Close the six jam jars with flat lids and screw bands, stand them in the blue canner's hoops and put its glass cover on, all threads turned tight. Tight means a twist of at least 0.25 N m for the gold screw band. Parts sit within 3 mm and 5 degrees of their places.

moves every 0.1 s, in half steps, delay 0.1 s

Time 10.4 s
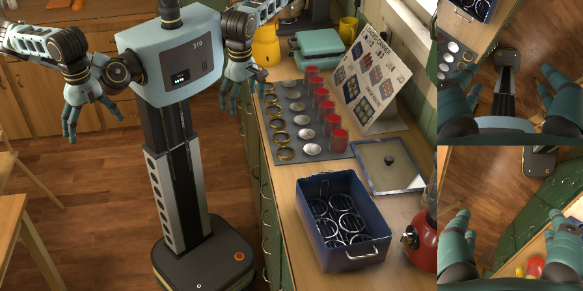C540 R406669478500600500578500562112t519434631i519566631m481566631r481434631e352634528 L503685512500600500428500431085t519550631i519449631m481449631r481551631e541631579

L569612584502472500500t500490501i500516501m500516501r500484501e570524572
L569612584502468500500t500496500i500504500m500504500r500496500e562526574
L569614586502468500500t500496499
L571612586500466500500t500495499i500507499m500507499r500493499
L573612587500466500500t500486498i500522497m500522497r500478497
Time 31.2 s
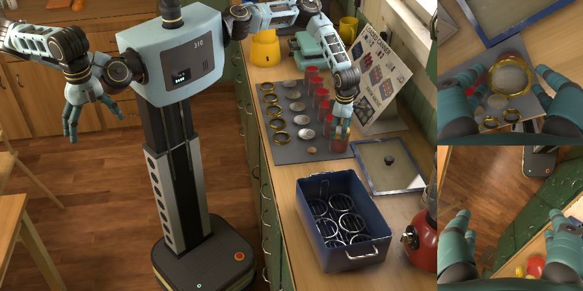C540 R406669478500600500578500562112t519434631i519566631m481566631r481434631e352634528 L588769577501600500481500402075t518546631i519454631m481455631r481545631e562680641

L498498502500356500500
L498498500498356500500
L498500500498356500500
L498500502498356500500
L500498502500356502500e502498496
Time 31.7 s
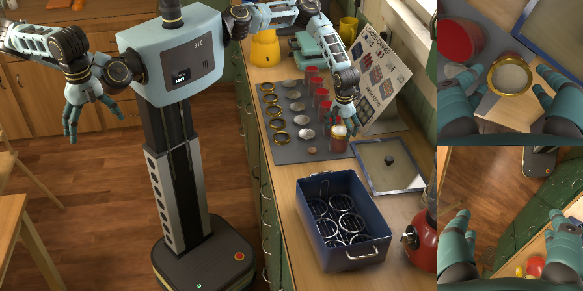C540 R406669478500600500578500562112t519434631i519566631m481566631r481434631e352634528 L588768577501600500569499427075t518546631i519454631m481455631r481545631e561681641

L500498502500356502500
L500498500500358502500
L498500500500362500500
L498498502500382500500
L498498502500406500500
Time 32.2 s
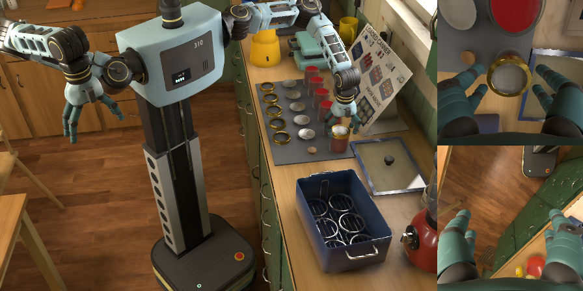C540 R406669478500600500578500562112t519434631i519566631m481566631r481434631e352634528 L589768577500600500595500531075t518546631i519454631m481455631r481545631e562681641

L498498502500442500500
hold
hold
hold
hold
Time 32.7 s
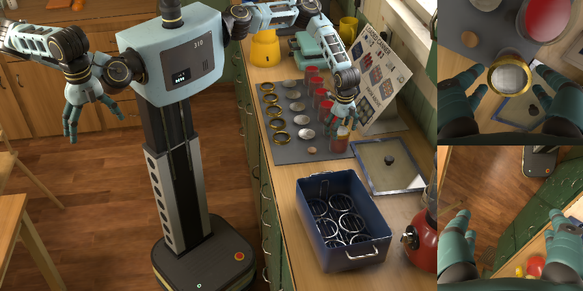C540 R406669478500600500578500562112t519434631i519566631m481566631r481434631e352634528 L589768577500600500584500554075t518546631i519454631m481455631r481545631e562681641

Lt500493500i500506500m500506500r500494500
Lt500487500i500512500m500512500r500488500
Lt500487500i500512500r500488500
Lt500495500i500511500m500511500r500489500
Lt500495500i500507500m500506500r500495500
Lt500486498i500522497m500521497r500481497
Lt500476495i500535491m500534491r500467491
Lt500475494i500537489m500537489r500464489
L498500502500506500500
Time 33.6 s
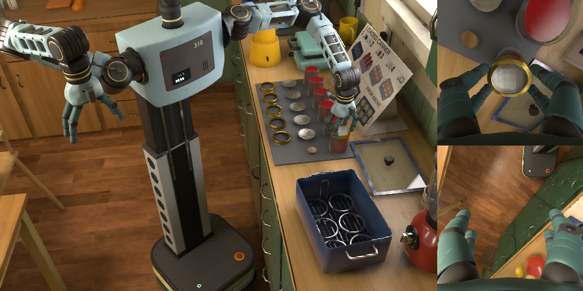C540 R406669478500600500578500562112t519434631i519566631m481566631r481434631e352634528 L589768577500600500584500554056t519535631i519463631m481464631r481535631e562681641

L498500502500540500500i500537488m500535489r500466489
L498502502500580500500
L498504502500610500500
L498506502500622498500
L498510502500624498500e502496498
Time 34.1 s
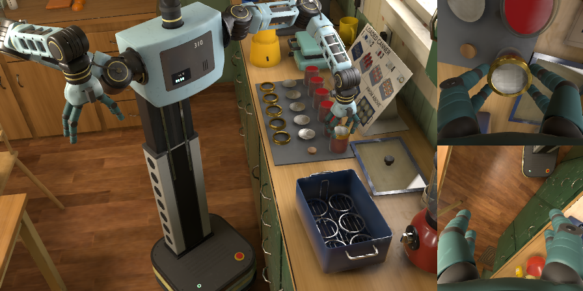C540 R406669478500600500578500562112t519434631i519566631m481566631r481434631e352634528 L589769577500600500598500520056t519535630i519463631m481464631r481535631e562681641

L498512502500626500500e502496496
L500514502500626500500e502496496
L500516502500626500500
L500516504500626500500
L500516504500626500500
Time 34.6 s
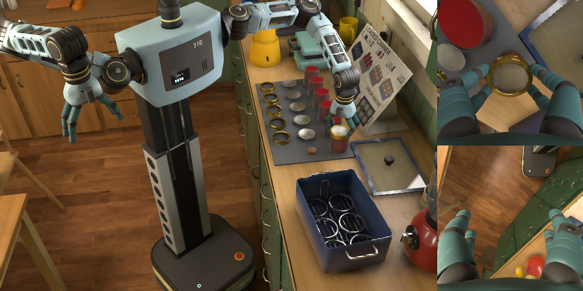C540 R405669478500600500578500562112t519434631i519566631m481566631r481434631e352634528 L588769577500600500569499428056t519535630i519463631m481465631r481535631e562680640

L502516504500626500500
L502516502500626500500
L502516502500626500500
L502516502500618500500
L502516502500584500500
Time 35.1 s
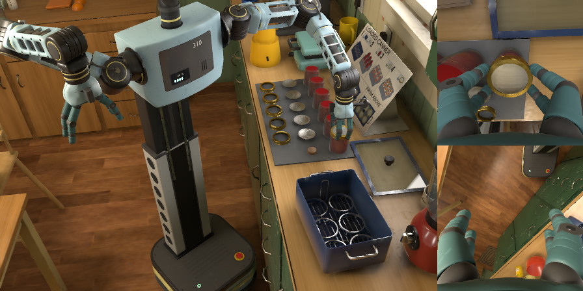C540 R405669478500600500578500562112t519434631i519566631m481566631r481434631e352634528 L588769577500600500484500401056t519535630i519463631m481464631r481535631e562681640

hold
L502514502500516500500
hold
hold
hold
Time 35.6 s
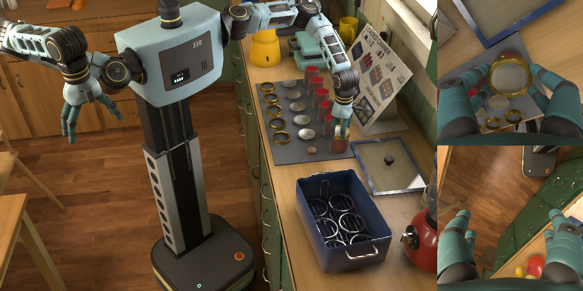C540 R405669478500600500578500562112t519434631i519566631m481566631r481434631e352634528 L588769577500600500457500410056t519535630i519463631m481464631r481535631e562681640

L502518502500514500500
L502522502500544500500
L502524502500570500500
L502526502500586500500
L502526502500592502500
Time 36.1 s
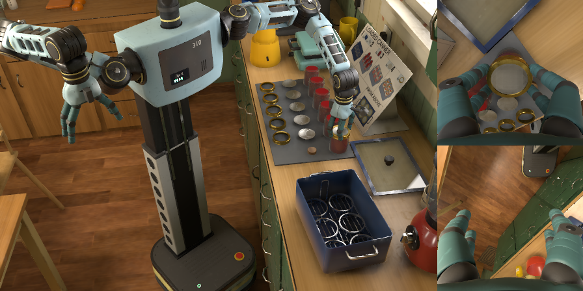C540 R405669478500600500578500562112t519434631i519566631m481566631r481434631e352634528 L588770577501600499435500424056t519535630i519463631m481464631r481534631e562681640

L504526502502592502500
L504526502502592502500
L504528500502592500500
L502528500500592500500
L502528500500594502500
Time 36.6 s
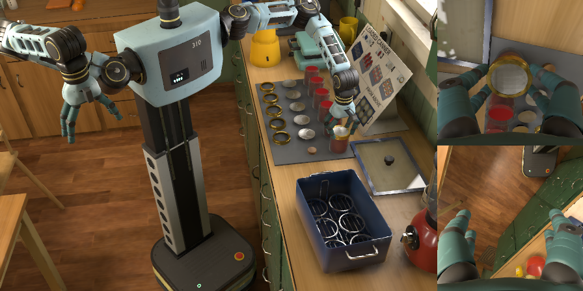C540 R404669478500600500578500562112t519434631i519566631m481566631r481434631e352634528 L588770577501600499401501488056t520534630i519462631m481464631r481534630e562681640

L502528502502594502500
L504528504502594502500
L504528504502584500500
L504530504502564500500
L502530504502548500500
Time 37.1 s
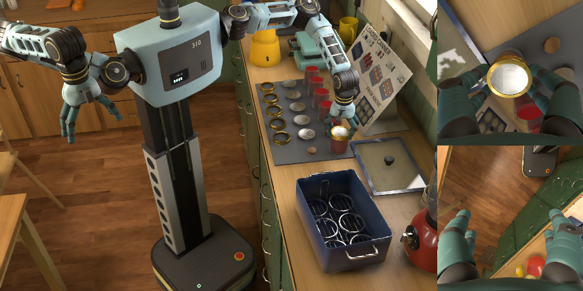C540 R404669478500600500578500562112t519434631i519566631m481566631r481434631e352634528 L588770576501600499410501544056t520534630i519462631m481464631r481534630e562681640

L506504500500500500500
hold
hold
hold
hold
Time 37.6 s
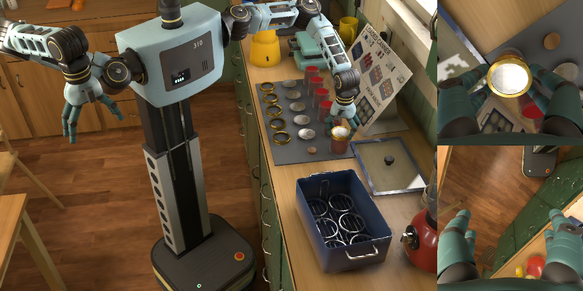C540 R405669478500600500578500562112t519434631i519566631m481566631r481434631e352634528 L589770576500600499412501548056t520535630i519463631m481464631r481534630e562681640

L502502502500498500500
L500476496500492500500
L497448486500482500500
L483420457500462498500
L464408426498440498500
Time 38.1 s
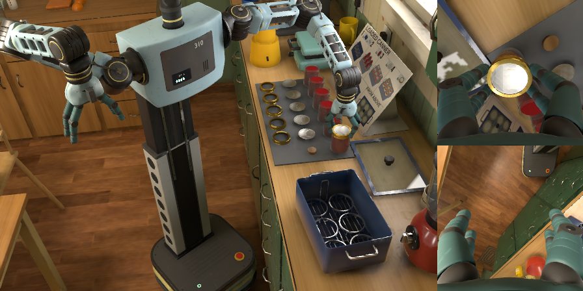C540 R407669478500600500578500562112t519434631i519566631m481566631r481434631e352634528 L589764574500600499408501540056t520535630i519462631m481464631r481534630e562680641

L448408397500418496500
L443418378500402496500
L444428372500392496500
L444436372500386496500e523500387
L445438376500382496500e515498381
